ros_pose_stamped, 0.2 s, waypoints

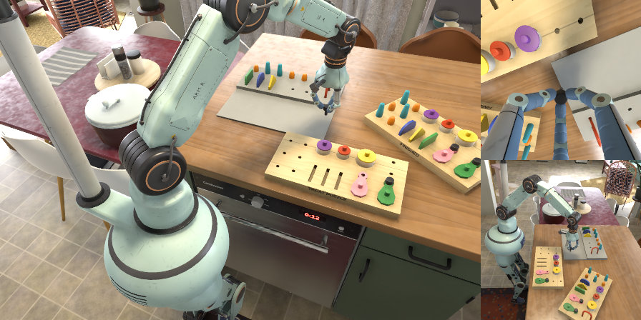R 501 -263 1041, 1 1 -100, 75 66 1, 17, tips 0 -17 146, 15 8 146, -13 7 146. Base. Camera -344 -430 1690, 59 35 -73, 45 -89 -6
pose: {position: {x: 0.5008, y: -0.2628, z: 1.0408}, orientation: {x: 0.412, y: 0.911, z: 0.004, w: 0.002}}
gripper: {position: 0.0168}
thumb: {thumb_x: 0.0000, thumb_y: -0.0168, thumb_z: 0.1455}
index: {index_x: 0.0148, index_y: 0.0085, index_z: 0.1457}
middle: {middle_x: -0.0135, middle_y: 0.0073, middle_z: 0.1458}
base: {forward: 0.0000, left: 0.0000, turn_left: 0.000}

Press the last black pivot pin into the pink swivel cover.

pose: {position: {x: 0.4624, y: -0.3017, z: 1.0438}, orientation: {x: 0.443, y: 0.896, z: 0.000, w: 0.001}}
gripper: {position: 0.0021}
thumb: {thumb_x: 0.0000, thumb_y: -0.0123, thumb_z: 0.1435}
index: {index_x: 0.0079, index_y: 0.0044, index_z: 0.1418}
middle: {middle_x: -0.0066, middle_y: 0.0034, middle_z: 0.1419}
base: {forward: 0.0001, left: 0.0000, turn_left: 0.000}
